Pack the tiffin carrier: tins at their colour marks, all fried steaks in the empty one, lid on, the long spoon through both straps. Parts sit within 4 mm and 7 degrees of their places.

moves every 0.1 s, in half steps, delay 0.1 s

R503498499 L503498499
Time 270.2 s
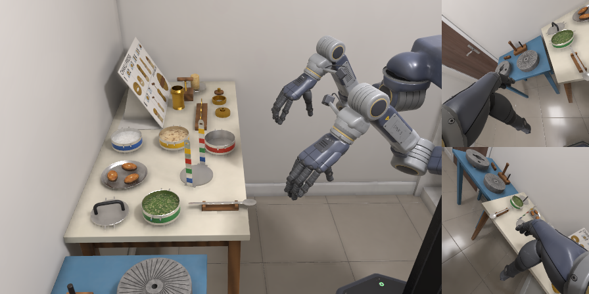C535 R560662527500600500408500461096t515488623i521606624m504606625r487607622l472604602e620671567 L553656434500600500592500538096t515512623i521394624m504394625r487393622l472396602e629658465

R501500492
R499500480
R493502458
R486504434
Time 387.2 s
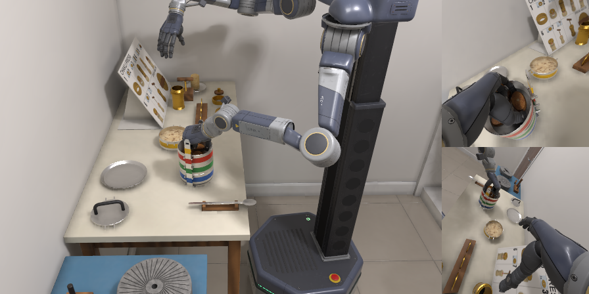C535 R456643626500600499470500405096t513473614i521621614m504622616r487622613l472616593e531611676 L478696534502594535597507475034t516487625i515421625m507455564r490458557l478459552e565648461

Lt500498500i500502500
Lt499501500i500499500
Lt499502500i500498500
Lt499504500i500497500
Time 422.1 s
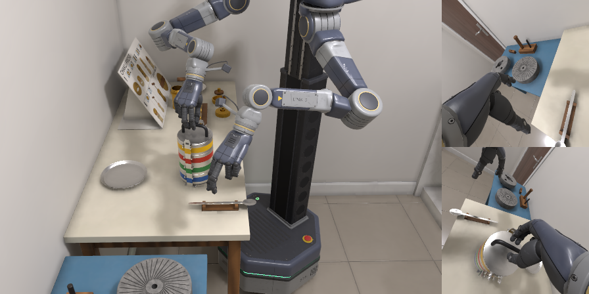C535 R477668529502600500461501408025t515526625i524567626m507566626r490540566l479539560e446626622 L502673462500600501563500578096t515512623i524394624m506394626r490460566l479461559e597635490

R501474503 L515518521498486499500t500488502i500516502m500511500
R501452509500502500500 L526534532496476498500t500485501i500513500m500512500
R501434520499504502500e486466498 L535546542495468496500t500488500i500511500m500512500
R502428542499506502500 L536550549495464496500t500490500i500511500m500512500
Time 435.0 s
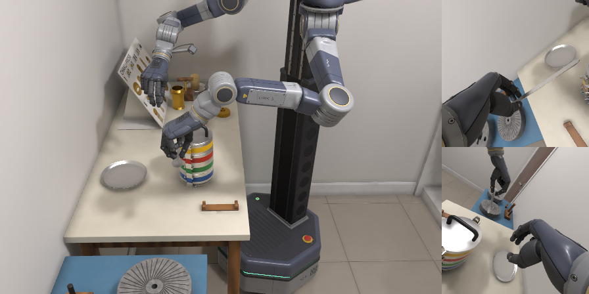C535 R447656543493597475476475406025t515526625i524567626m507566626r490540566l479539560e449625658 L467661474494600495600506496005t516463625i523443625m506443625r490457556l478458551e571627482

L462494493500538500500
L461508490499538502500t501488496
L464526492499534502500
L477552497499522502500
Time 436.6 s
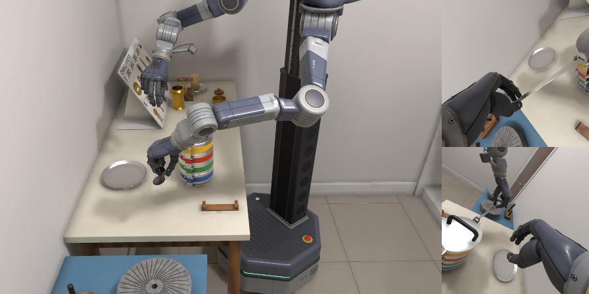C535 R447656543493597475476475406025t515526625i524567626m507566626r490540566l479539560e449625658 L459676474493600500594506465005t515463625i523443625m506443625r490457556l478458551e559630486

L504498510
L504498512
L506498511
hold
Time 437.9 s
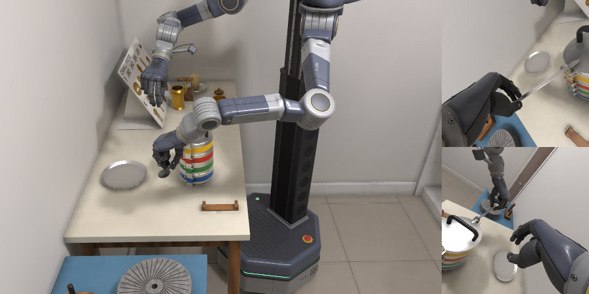C535 R447656543493597475476475406025t515526625i524567626m507566626r490540566l479539560e449625658 L462676484493600500594506465005t515463625i523443625m506443625r490457556l478458551e566634486

L515498543
L515500543
L517500544
L517498544
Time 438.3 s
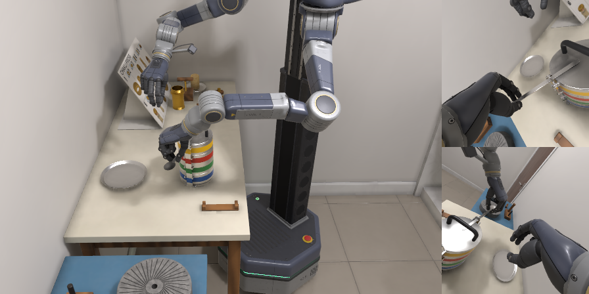C535 R447656543493597475476475406025t515526625i524567626m507566626r490540566l479539560e449625658 L465676494493600500594506465005t515463625i523443625m506443625r490457556l478458551e569637488

L517498544
L517500542t500488496i499506498m500504498
L514498534
L509498525
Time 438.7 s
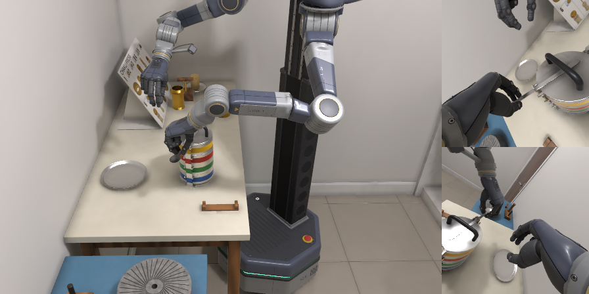C535 R447656543493597475476475406025t515526625i524567626m507566626r490540566l479539560e449625658 L468676502493600500594506465005t515463624i523443625m506443625r490457556l478458551e572639489

L507500516e501498498
hold
hold
L502498501
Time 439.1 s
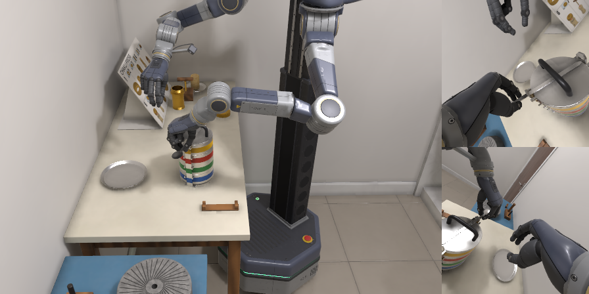C535 R447656543493597475476475406025t515526625i524567626m507566626r490540566l479539560e449625658 L469676505493600500594506465005t515463624i523443625m506443625r490457556l478458551e573639489

hold
L502498501500496500500
L506498502500492500500
L506498502502492501500
hold
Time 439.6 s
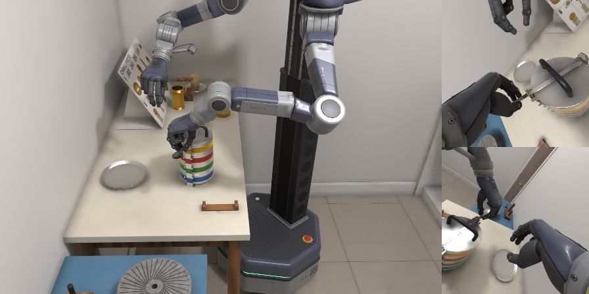C535 R447656543493597475476475406025t515526625i524567626m507566626r490540566l479539560e449625658 L470676505493600500595506469005t514463624i523443625m506443625r490457556l478458551e573640490

hold
L501498503
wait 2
L504498502
L503498503498500499500t502488496
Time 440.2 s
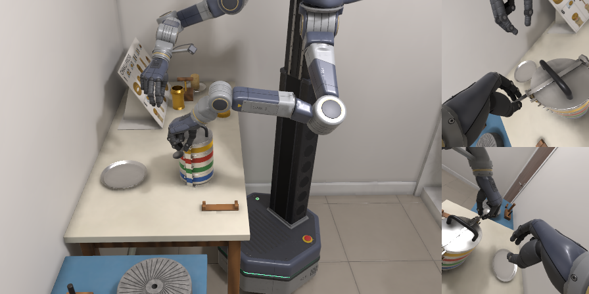C535 R447656543493597475476475406025t515526625i524567626m507566626r490540566l479539560e449625658 L470676505493600501595507470005t514463624i523443625m506443625r490457556l478458551e574640490

L504500506
L504500510
L506498511
L505498509
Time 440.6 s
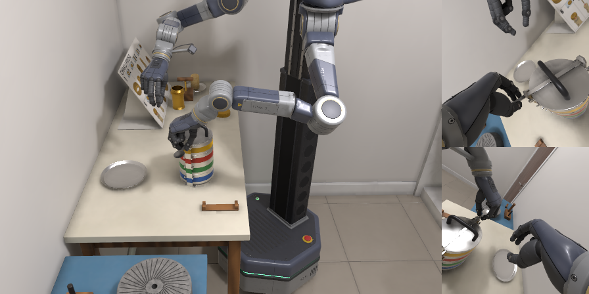C535 R447656543493597475476475406025t515526625i524567626m507566626r490540566l479539560e449625658 L470676507494600500595506470005t515463624i523443625m506443625r490457556l478458551e574640490

hold
hold
hold
L502498505
L503498508t501491497i500505498m500504498
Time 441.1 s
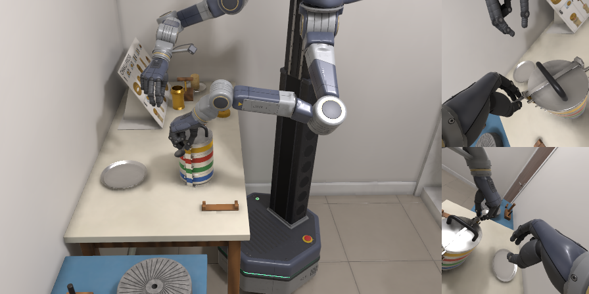C535 R447656543493597475476475406025t515526625i524567626m507566626r490540566l479539560e449625658 L470676507493600500595506470005t515463624i523443625m506443625r490457556l478458551e574640490

L504500506t500497499i500502499m500501499
Lt500501500i500499500m500499500
Lt500502500i499498500m500498500
L502496501t500503500i499496500m500497500
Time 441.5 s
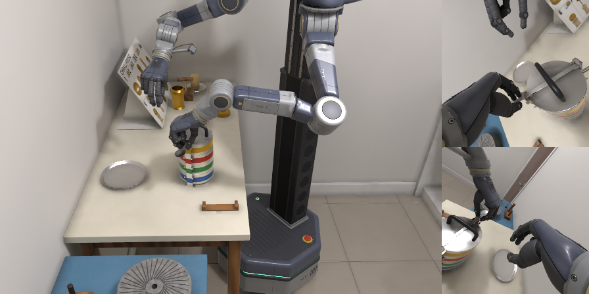C535 R447656543493597475476475406025t515526625i524567626m507566626r490540566l479539560e449625658 L471676508493600500595506470008t515465625i524442625m506441625r490457556l478458551e574641490

L502488501t500504500i500495500m500496500
L502478496t500506500i500495500m500495500r500502504l500502504
L498480473r500501504l500501503
L495488448i500498500r500502507l501502506
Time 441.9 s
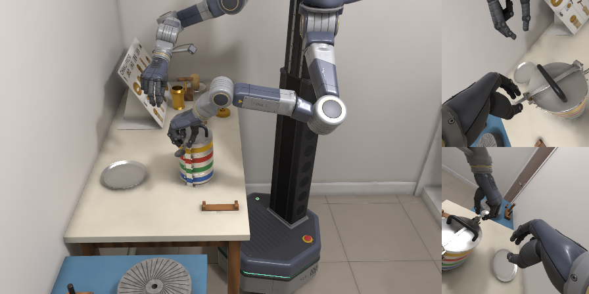C535 R447656544493597475476475406025t515526625i524567626m507566626r490540566l479539560e449625658 L470673504493600500595506470020t515471625i523436625m506436625r490459560l478459554e574639489

L493496428l501500503
L490502420r500500503l500500503e488478487
L491510432r500500502l500500502
L496518451r500500502
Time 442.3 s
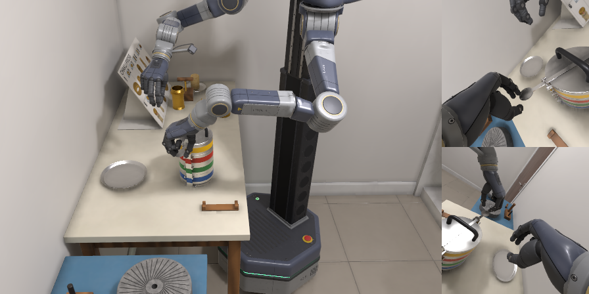C535 R447656543493597475476475406025t515526625i524567626m507566626r490540566l479539560e449625658 L468674490494600500595506470021t515471625i523435625m506436625r490459564l478460558e572635487

L502518484
L506512507r500500501l500500501
L508506518
L507502520
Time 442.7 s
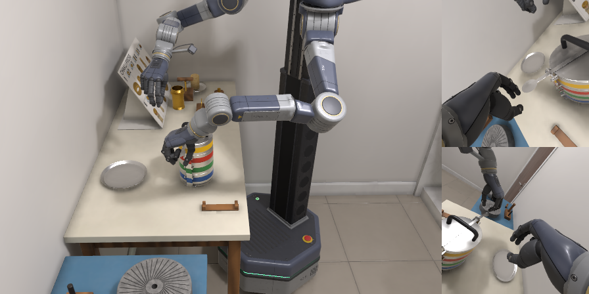C535 R447656543493597475476475406025t515526625i524567626m507566626r490540566l479539560e449625658 L469677489493600500595506470021t515471625i523435625m506436625r490460566l478460559e572637488

L509500521l501501501
L509498521
L508498518
L507498516
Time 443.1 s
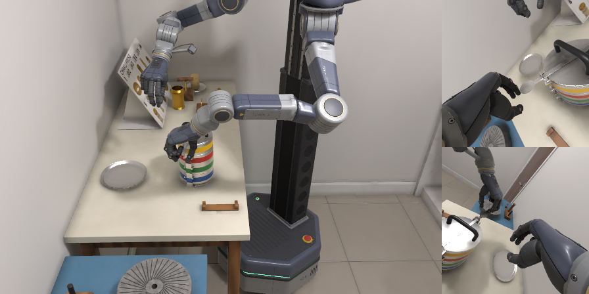C535 R447656543493597475476475406025t515526625i524567626m507566626r490540566l479539560e449625658 L470677493493600500595506470021t515471625i523435625m506436625r490460566l479461560e574638489

L504498510
hold
hold
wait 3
L504500502
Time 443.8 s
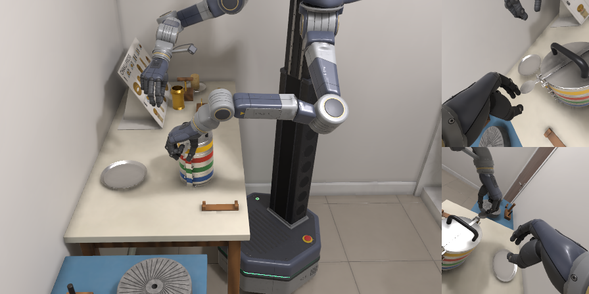C535 R447656543493597475476475406025t515526625i524567626m507566626r490540566l479539560e449625658 L470677494493600500595506470021t515471625i523435625m506436625r490460566l479461560e574638489

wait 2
L502498501
hold
R502494505 L500494496
R505488513 L496488488
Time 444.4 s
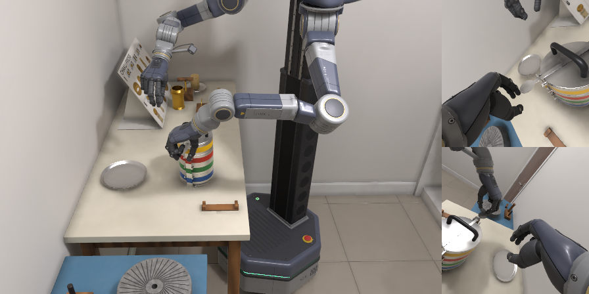C535 R447656543493597475476475406025t515526625i524567626m507566626r490540566l479539560e449625658 L471677494493600500595506470021t515471625i523435625m506436625r490460566l479461560e574638489

R508478523 L504474484t500508500i500492500m500491501
R512466533 L521456485t500517500i500483500m500483501e512480486
R516460539 L537444489t500516500i500484500m500484500e526476485
R516458541 L549438492e531478487
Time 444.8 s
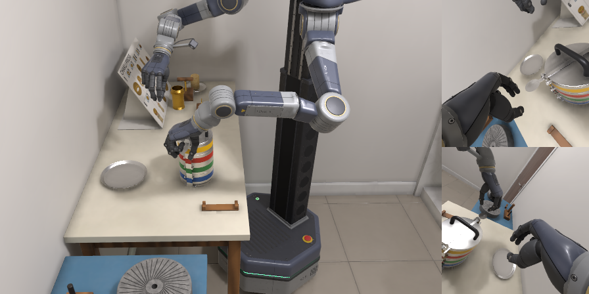C535 R449650549493597475476474406025t515526625i524567626m507566626r490540566l479539560e450622664 L473670490493600500595506470044t515482625i523423625m507423626r490460566l479461560e577634486

R516456541 L545444495e530484491
R516458541 L531462498e518488492
R512464535 L515480500
R507474525 L506492500
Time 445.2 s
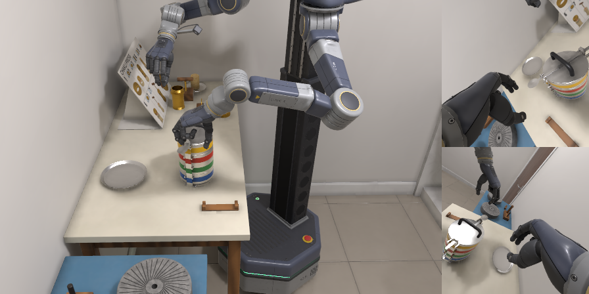C535 R452641558493597475476474406025t515526625i524567626m507566626r490540566l479539560e452618671 L481660489493600500595506470056t515489625i523418625m507417625r490460566l479461560e582632485

R505486515
R504494506
hold
hold
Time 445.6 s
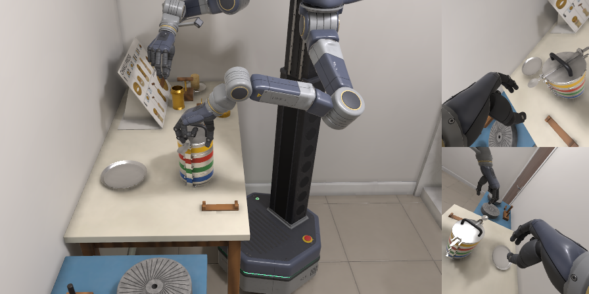C535 R453638560493597475476474406025t515526625i524567626m507566626r490540566l479539560e452617672 L481660489493600500595506470057t515489625i523418625m507417625r490460566l479461560e582632485

hold
hold
hold
hold
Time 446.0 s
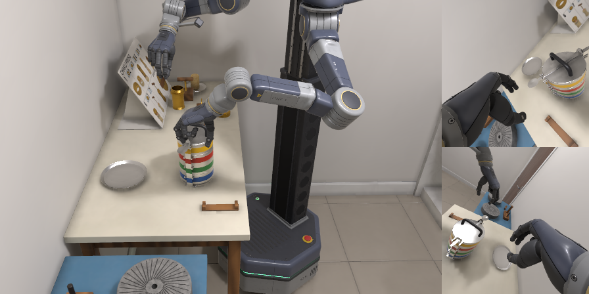C535 R453638560493597475476475406025t515526625i524567626m507566626r490540566l479539560e452617672 L481660489493600500595506470057t515489625i523418625m507417625r490460566l479461560e582632485

hold
hold
hold
hold
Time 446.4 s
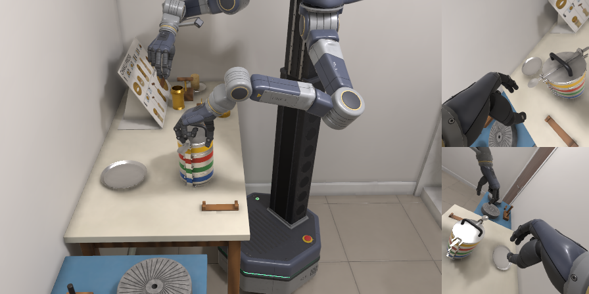C535 R453638560493597475476475406025t515526625i524567626m507566626r490540566l479539560e452617672 L481660489493600500595506470057t515489625i523418625m507417625r490460566l479461560e582632485

done
